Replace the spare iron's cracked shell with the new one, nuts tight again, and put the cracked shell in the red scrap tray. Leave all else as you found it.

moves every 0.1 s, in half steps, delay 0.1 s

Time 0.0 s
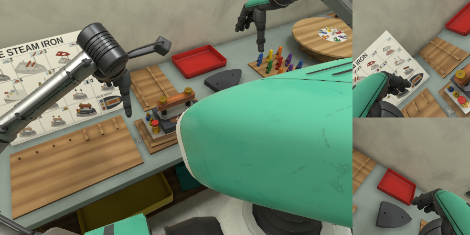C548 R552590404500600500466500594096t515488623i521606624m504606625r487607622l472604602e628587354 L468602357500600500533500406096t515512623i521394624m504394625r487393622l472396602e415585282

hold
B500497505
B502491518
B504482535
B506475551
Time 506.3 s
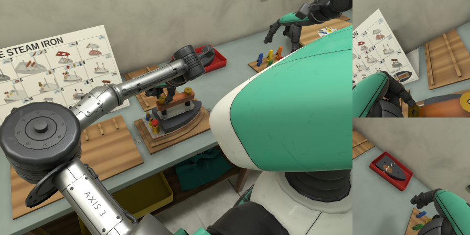C548 R581606413500600500453500588096t515488623i524606624m506606625r490540566l479539559e661589350 L489629382496600503556505418009t514471624i515437626m506456567r490460559l479460553e451571294

L501498498501614498500m500500497r500499498l500499498
L501500498501606498500
L500500500501596498500e473540467
L502500501501590498500t503485496m500499498r500499499l500499499
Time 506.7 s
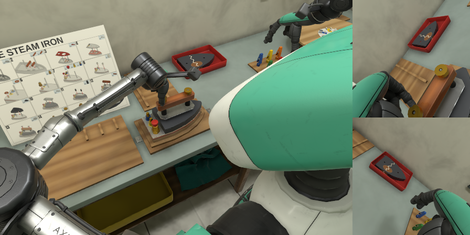C548 R582605413500600500453500588096t515488623i524606624m506606625r490540566l479539559e661589350 L490628382500600504477504403010t515471624i515437626m506456564r490459557l478459551e442579283

L502500501501590498500
L500500500501594498500e503582528
L500500500500598500500e519594549
L500502500500608500500
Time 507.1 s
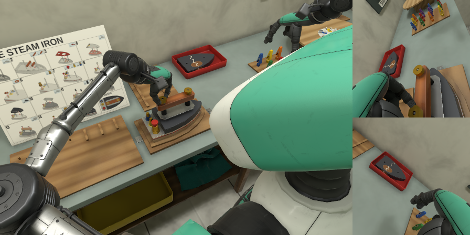C548 R582605413500600500453500588096t515488623i524606624m506606625r490540566l479539559e661589350 L490628383504600503421505439010t515472624i515438626m506455562r490458556l478458551e443594288

L500502500500608500500t502489497i502512496r500499500
L502502501501572498500t500497499i500504499r500499500
Lt499501500i500499500r500501500
L499500497t499501500i500498500r500501500
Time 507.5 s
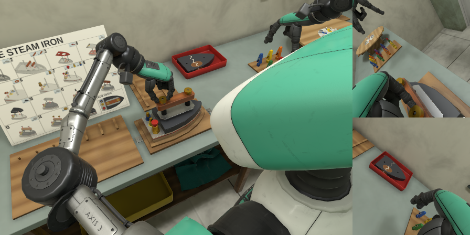C548 R582606413500600500453500588096t515488623i524606624m506606625r490540566l479539559e661589350 L490628383506600502403506476013t516474624i515437626m506455562r490458556l478458551e450598299

Lt499501500i500497500
Lt500502500i500498500
Lt500505500i500493500m500500502r500500502l500501501
Lt500504500i500494500m500500504r500500504l500501503
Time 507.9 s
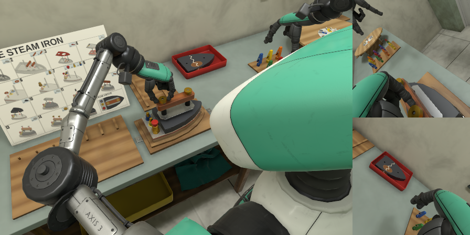C548 R582606413500600500453500588096t515488623i524606624m506606625r490540566l479539559e661589350 L490628383506600501403506476019t515477624i515431626m506455563r491458557l478459551e450598299

L500500500t500501500i500496500m500502508r500501503l501502506
Lm500502508r500501506l500501504
L500500500499490502500m500501507
L498500499499446502500r499500504l500500502
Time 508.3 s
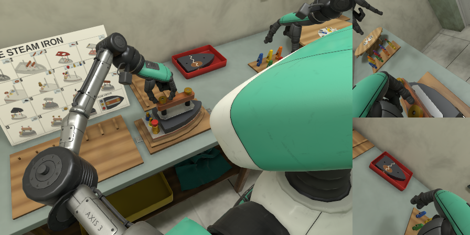C548 R582606413500600500453500588096t515488623i524606624m506606625r490540566l479539559e661589350 L490629383504600501405505470019t515477624i515429626m506457572r491460563l478460556e450598299

L498498499499402502500e448486425
L499498496503388499500m500500501r500500502
L501496496503394499500m500500501l500500502
L503496497503400499500
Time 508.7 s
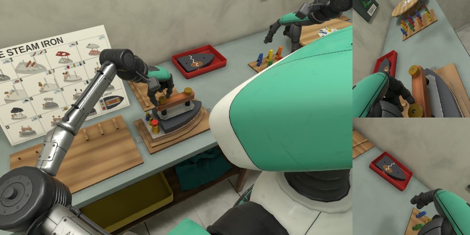C548 R582605413500600500453500588096t515488623i524606624m506606625r490540566l479539559e661589350 L489629382502600503444504417019t515477624i515429626m506457574r490460565l478460558e441594285

L504496499502402501500
L504498499502402501500l501501501
L503498499502394501500
L500498500500384500500
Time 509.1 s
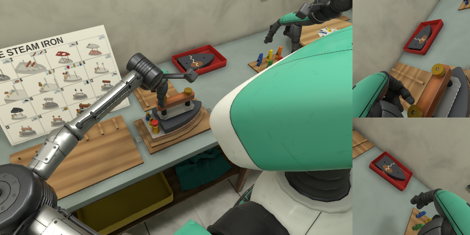C548 R582605413500600500453500588096t515488623i524606624m506606625r490540566l479539559e661589350 L490629382499600504512504401019t515477624i515429626m506457574r490460566l479461560e442586286

L502498501500378500500
L504500501499376502500e569476589
L502498501499374502500e584474593
L503500499497374501500t500498500i500504499e600452585
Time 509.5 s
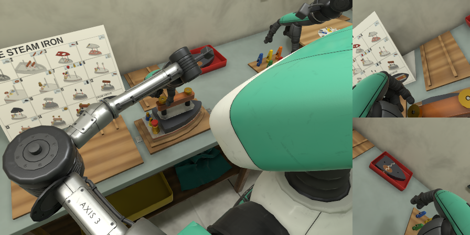C548 R582605413500600500453500588096t515488623i524606624m506606625r490540566l479539559e661589350 L490629382497600503589504455019t515477624i515429626m506457574r490460566l479461560e455581303

L503500499497372501500t500493500i500506499e613444577
L500496500497378503500t500496500i500506500
L503494499497418501500t500496500e566504542
L503500497497466501500t500501500i500501500
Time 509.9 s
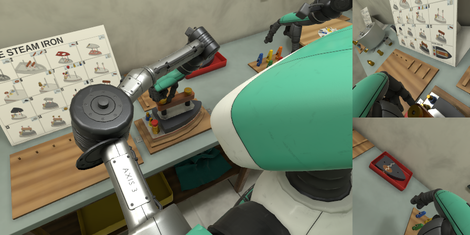C548 R582606413500600500453500588096t515488623i524606624m506606625r490540566l479539559e661589350 L490628382495600499597505523012t515472624i515434626m506457574r490460566l479461560e473576315

Lt500495499i500506498
L501498498500500500500t500490498i501511497m500500497r500500497l500500497
L501498498500506500500t500493498i501506498l501500497
L500498500500546500500t500492498i501507498m500500497e471476475
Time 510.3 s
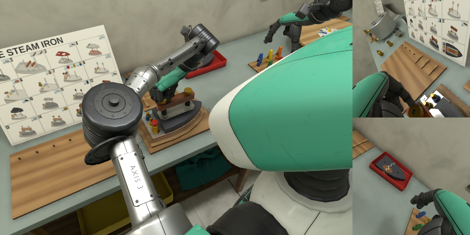C548 R582605413500600500453500588096t515488623i524606624m506606625r490540566l479539559e660590350 L490629382495600499598505520010t516471624i515435625m507457571r490460563l479461557e474576316

L500498500500592500500m500500497r500500497l501499497e444450449
L499498497500618500500i501509498m500500497
L501498498500624500500t502491498i502510498m500500497r500500497
L500498500500626500500t501489497i502512497m500500497r499500497l500500498
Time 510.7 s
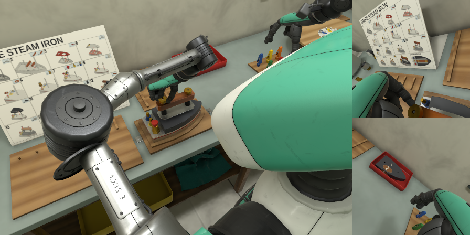C548 R582605413500600500453500588096t515488623i524606624m506606625r490540566l479539559e661589350 L490629382495600502581505441009t515470624i515435625m507457568r491460560l479460554e460570303

L500498500500626500500t501488497i502514496m500500497l500500498e413522409
L500498500501620498500t501486496i502515495m500500497r500499497l500500498
L502500501501614498500t502485496i503516495m500500497r500499498l500499498e444532428
L499500502501606498500m500499498
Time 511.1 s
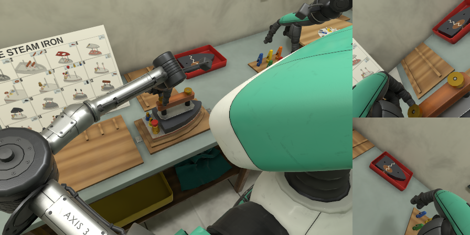C548 R581605413500600500453500588096t515488623i524606624m506606625r490540566l479539559e661589350 L490629382499600504510504401009t514470624i515436625m507456564r490459557l479460552e445575286

L499498502501596498500m500499498r500499499l500499499
L501500503501592498500m500499499l500499499
L501500503502592501500
L501500503502592501500t503484495r499499499e504580531
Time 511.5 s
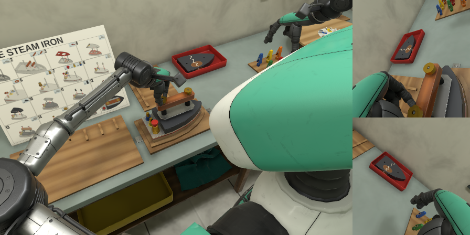C548 R582605413500600500453500588096t515488623i524606624m506606625r490540566l479539559e661589350 L490629382502600504454505411010t515471624i516437625m507455563r490458556l478458551e441584283

L500500500500596500500e520594551
L500502500498608499500
L502502501498610499500t501488497i501510497
L504502501501572498500t500497499i500503499
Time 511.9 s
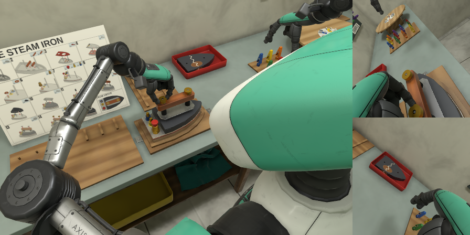C548 R582605413500600500453500588096t515488623i524606624m506606625r490540566l479539559e661589350 L490628383504600502407505464010t516471624i516437625m507455563r490458556l478458551e448598296

L503500499t499501500i500499500
L501502498497506501500t499501500
Lt499501500i500498500
L500500500499500502500t499502500i500498500
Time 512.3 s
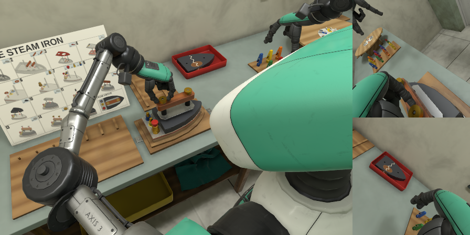C548 R582605413500600500453500588096t515488623i524606624m506606625r490540566l479539559e661589350 L490629383506600501403506477014t516474624i516435625m507455563r490458556l478458551e451598300

L500500500t499504500i500496500
Li500497500
Lm500500502r500501502l500501501
Li500499500m500501506
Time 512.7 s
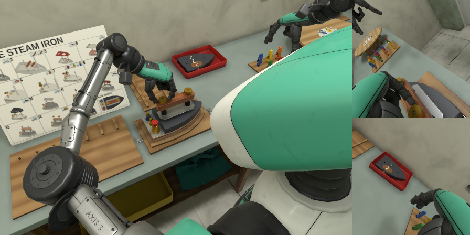C548 R582605413500600500453500588096t515488623i524606624m506606625r490540566l479539559e661589350 L490629383505600502403505476019t515477624i516432625m507455563r490458556l478459551e451598299

L501500498500488500500t500499500i499498500r500501506l500501504
L499500497500446500500t500499500m500500506r500501504l501501503
L499498497500404500500m499500506l501501506e448486425
L499496496500390500500r500500502
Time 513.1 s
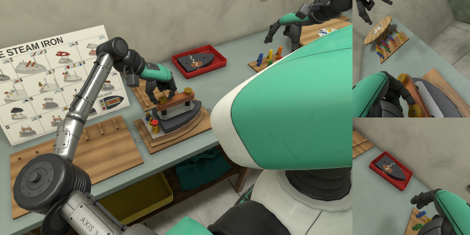C548 R582606413500600500453500588096t515488623i524606624m506606625r490540566l479539559e661589350 L490629383503600503423504436019t515477624i515429625m506456572r490460561l479460556e445597292

L501496496503394499500r500500502l500501504
L503498499503398499500r500500502l500500502
L503498499502402501500m500500501r500500502
L502496501500402500500r500500502
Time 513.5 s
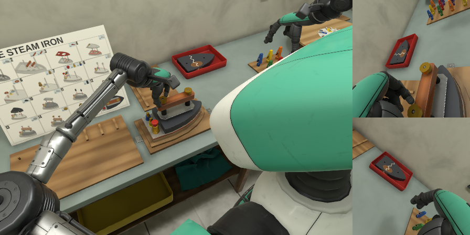C548 R582605413500600500453500588096t515488623i524606624m506606625r490540566l479539559e661589350 L490629382500600504484505401019t515477624i515429625m506457574r490460564l478461559e440590283

L502498501500394500500r500500502
L502498501502384501500
L503498499501378503500
L503498499499374502500e570478592
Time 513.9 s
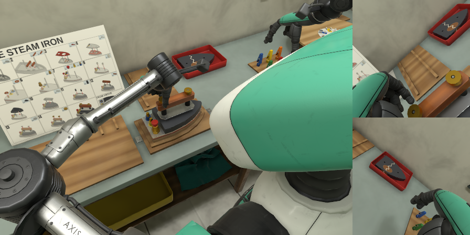C548 R582605413500600500453500588096t515488623i524606624m506606625r490540566l479539559e661589350 L490629382498600504552505415019t515477624i515429625m506457574r490460566l478461559e447584293

L502498501497372501500e588472596
L503500499497374501500t500497500i500502500e602448586
L503498499497374503500t500495500i500507500e612442575
L500496500497378503500t500495500i500510500
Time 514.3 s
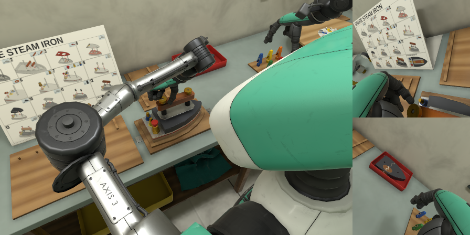C548 R582605413500600500453500588096t515488623i524606624m506606625r490540566l479539559e661589350 L490629382495600500600505498014t515473625i515433625m506457574r490460566l478461559e466575310

L502496501497418501500t500495500i500505500e566506542
L503500499498466499500t500499500i500501500
Lt500494498i501507498m500500499
L501498498t501488496i502513496m500500497r500500497l501500497
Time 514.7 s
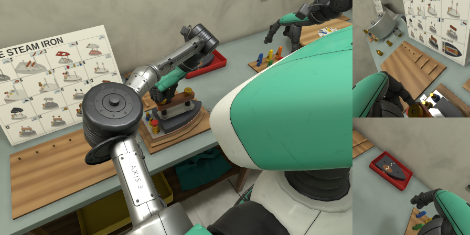C548 R582605413500600500453500588096t515488623i524606624m506606625r490540566l479539559e660590350 L490629382496600499597505524010t515471624i515435625m506457573r490460566l478461559e474576316

L501498498499504502500t501492498i501509498
L500498500499532502500t500494498i501507498m500500497r500500497
L500498500500568500500m500500497r500500497l501500498e460458463
L501498498501588498500m500500497l500500498e445450445
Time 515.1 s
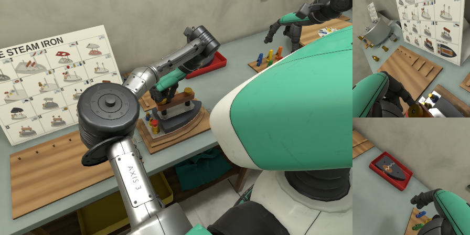C548 R582606413500600500453500588096t515488623i524606624m506606625r490540566l479539559e660590350 L490629382495600499600505501010t515471624i515435625m506456570r490460562l479461556e470573312

L501498498500592500500t501493499i501508498m500500497r500500497l500500498
L501498498500592500500t501491498i501509497m500500497r500499497l500500498
L502498501500590500500t501489498i502511497m500500497l500499498
L500498500503590499500t500494499i501507498m500500497r500499498l500499498
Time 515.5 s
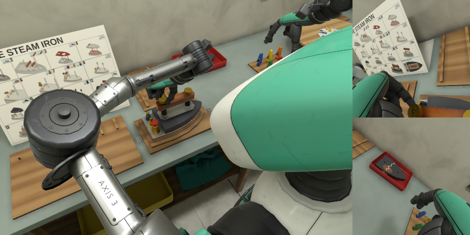C548 R582606413500600500453500588096t515488623i524606624m506606625r490540566l479539559e661589350 L490629382495600502575505434009t515470624i515435625m506456566r490459558l479460553e457569301

L500498500503588499500t500495499r500499498
L500498500502558501500m500499498l500499499
L502498501500524500500r500499499
hold
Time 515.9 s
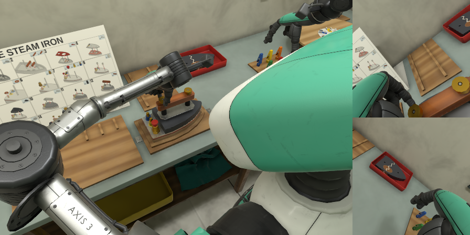C548 R582605413500600500453500588096t515488623i524606624m506606625r490540566l479539559e661589350 L490629382497600504548505412011t515471624i515435625m506455563r490458557l478459552e449572292

hold
L502498501500540500500t501492498i501508498
L500500500500580500500t502490497i502510497r499499499l500500499e464522452
L498500499500596500500t501492498i501509498
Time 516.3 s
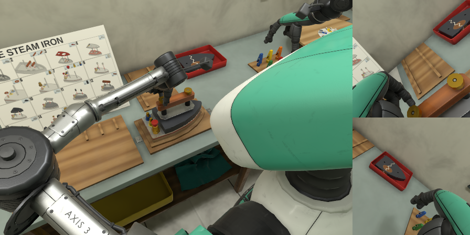C548 R582606413500600500453500588096t515488623i524606624m506606625r490540566l479539559e661589350 L490629382498600504522505403010t516471624i515436625m506455563r490458557l478459552e445575287

L496500499500594500500t500489497i501510497
L496500501501592498500t499488497i502512497
L495500502501592498500t498486496i502513496m500499499
L497500503499592497500t497484495i502514495e502570526
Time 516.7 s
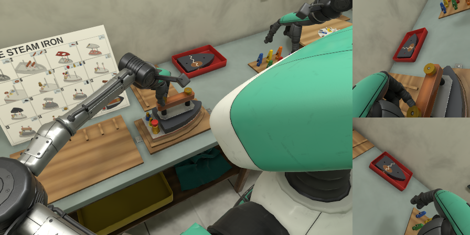C548 R582605413500600500453499588096t515488623i524606624m506606625r490540566l479539559e661589350 L490629382501600505451505413010t519471624i515437625m506455563r489457556l478459551e441584283

L497502503498598499500
L499502504498602499500
L499502502499604497500t495484495
L502502501499582497500
